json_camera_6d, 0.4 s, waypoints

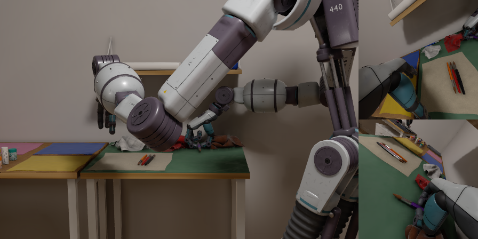R 84 123 2231, 1 99 15, -100 1 5, 0, tips 24 43 133, 27 71 135, 9 56 79. L -257 26 1889, 1 99 15, 31 14 -94, 119, tips 21 13 152, 30 -130 154, 6 -130 154. Base. Camera 1202, -1 -99 -14
{"right": {"position": [0.084, 0.123, 2.231], "rotation": [-0.047, 0.150, -0.988, -0.999, 0.005, 0.048], "gripper": 0.000, "thumb": [0.024, 0.043, 0.133], "index": [0.027, 0.071, 0.135], "middle": [0.009, 0.056, 0.079]}, "left": {"position": [-0.257, 0.026, 1.889], "rotation": [0.950, -0.055, 0.307, 0.312, 0.138, -0.940], "gripper": 0.119, "thumb": [0.021, 0.013, 0.152], "index": [0.030, -0.130, 0.154], "middle": [0.006, -0.130, 0.154]}, "base": [0.000, 0.000, 0.000]}

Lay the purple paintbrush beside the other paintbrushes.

{"right": {"position": [0.058, 0.132, 2.075], "rotation": [-0.100, 0.149, -0.984, -0.995, 0.000, 0.101], "gripper": 0.000, "thumb": [0.025, 0.047, 0.131], "index": [0.028, 0.067, 0.134], "middle": [0.009, 0.056, 0.079]}, "left": {"position": [-0.257, 0.026, 1.889], "rotation": [0.950, -0.055, 0.308, 0.312, 0.139, -0.940], "gripper": 0.119, "thumb": [0.021, 0.013, 0.152], "index": [0.030, -0.130, 0.154], "middle": [0.006, -0.130, 0.154]}, "base": [0.000, 0.000, 0.000]}
